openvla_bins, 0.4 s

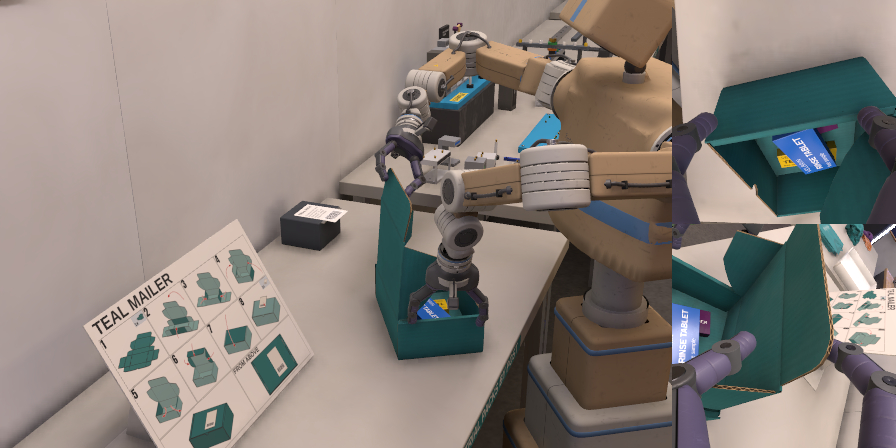R 122 -82 1642, -21 75 -63, -79 -51 -34, 43, tips 0 -29 146, 0 30 146. L 206 175 1506, 2 74 67, -100 -3 6, 107, tips 0 64 145, 0 -60 146. Base. Camera 1662, -3 -92 -40

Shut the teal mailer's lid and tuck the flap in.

128 120 122 102 184 77 134 128 127 128 128 127 128 128 128 128 128 128 128 186 128 126 128 128 128 128 128 128 128
